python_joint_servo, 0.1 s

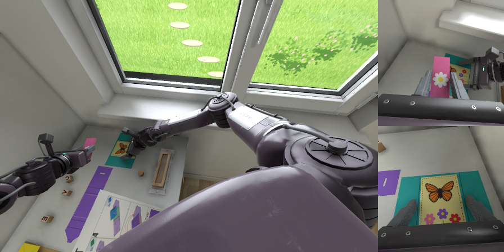R joints 62 17 -107 65 -9 -7 -103, 596 63 778, 45 57 -69, 79 -62 0, 100. L joints 57 68 -78 117 -26 -28 -91, 552 178 956, 68 -31 -67, -42 -91 0, 36. Torso joints 772. Base. Camera 120 -35 1473, 51 -30 -81, -50 -86 0
right.servo_j([1.085, 0.299, -1.864, 1.140, -0.159, -0.121, -1.801])
right.gripper.move(0.100)
left.servo_j([0.989, 1.181, -1.364, 2.039, -0.448, -0.495, -1.597])
left.gripper.move(0.036)
torso.move(0.772)
base.move(0.000, 0.000, 0.000)

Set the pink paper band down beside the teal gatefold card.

right.servo_j([1.089, 0.313, -1.865, 1.156, -0.153, -0.115, -1.807])
right.gripper.move(0.110)
left.gripper.move(0.034)
